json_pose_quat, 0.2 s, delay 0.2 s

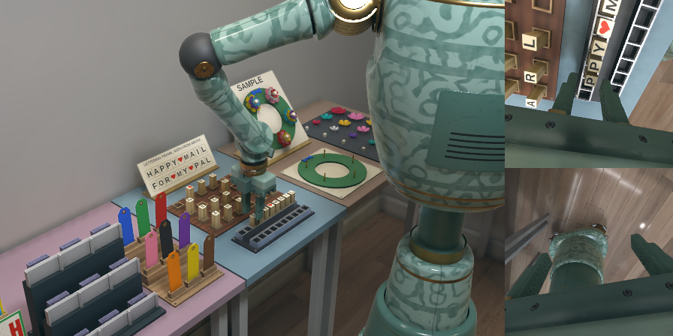R 379 -161 85, 0 0 -100, 0 -100 0, 110. L 110 439 58, 0 0 -100, -58 -81 0, 32. Base. Camera -1210 314 924, 87 8 -49, 10 -99 1
{"right": {"position": [0.379, -0.161, 0.085], "rotation": [0.000, 1.000, 0.000, 0.000], "gripper": 0.110}, "left": {"position": [0.110, 0.439, 0.058], "rotation": [0.001, -0.952, 0.306, -0.002], "gripper": 0.032}, "base": [0.000, 0.000, 0.000]}

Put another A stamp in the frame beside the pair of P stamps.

{"left": {"position": [0.110, 0.492, 0.075], "rotation": [0.001, -0.952, 0.305, -0.001]}}
